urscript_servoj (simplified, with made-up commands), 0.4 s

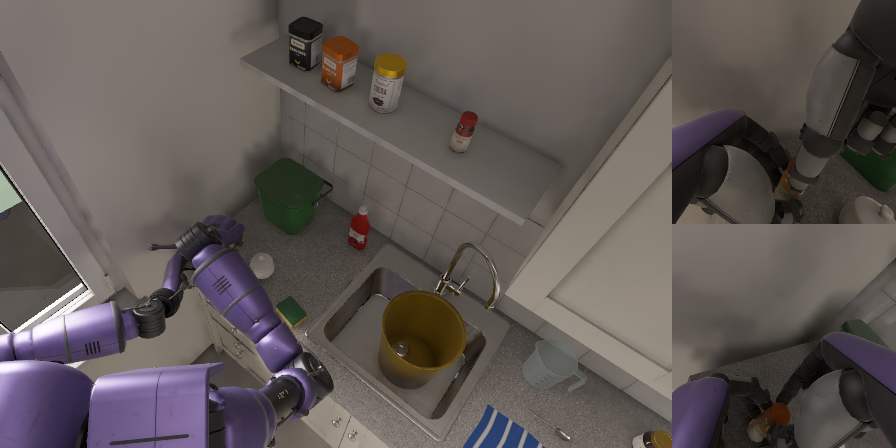R joints 24 25 -34 102 6 -82 49, 776 -292 1017, 1 0 -100, 97 -23 1, 15, tips 21 53 217, 28 110 219, 12 79 110, -17 75 98, -38 73 89. L joints 38 -4 -82 64 -29 -49 153, 770 -287 956, 39 -74 -55, -88 -48 1, 34, tips 26 -52 217, 42 -112 219, 11 -113 219, -18 -75 98, -39 -73 89. Torso joints 790. Camera -101 -496 2292, 61 -14 -78, -11 -99 8
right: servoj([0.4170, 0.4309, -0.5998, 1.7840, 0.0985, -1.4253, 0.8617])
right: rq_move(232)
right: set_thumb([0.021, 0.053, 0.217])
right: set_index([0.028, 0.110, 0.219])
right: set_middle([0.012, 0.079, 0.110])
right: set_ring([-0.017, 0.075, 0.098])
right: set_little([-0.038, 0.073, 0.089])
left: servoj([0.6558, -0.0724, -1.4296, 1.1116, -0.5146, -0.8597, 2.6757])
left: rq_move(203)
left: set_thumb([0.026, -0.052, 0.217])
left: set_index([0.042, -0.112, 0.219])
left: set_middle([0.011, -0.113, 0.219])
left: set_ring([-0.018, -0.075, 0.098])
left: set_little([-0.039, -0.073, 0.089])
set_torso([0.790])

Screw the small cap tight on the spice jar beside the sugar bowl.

right: servoj([0.4220, 0.4261, -0.5997, 1.7816, 0.0962, -1.4395, 0.8651])
right: rq_move(255)
right: set_thumb([0.036, 0.087, 0.206])
right: set_index([0.032, 0.079, 0.208])
right: set_ring([-0.018, 0.076, 0.097])
left: servoj([0.6514, -0.0792, -1.4291, 1.1038, -0.5303, -0.8717, 2.6865])
left: set_thumb([0.026, -0.051, 0.217])
left: set_index([0.042, -0.114, 0.219])
left: set_middle([0.011, -0.115, 0.219])
left: set_ring([-0.017, -0.075, 0.098])
left: set_little([-0.039, -0.073, 0.090])
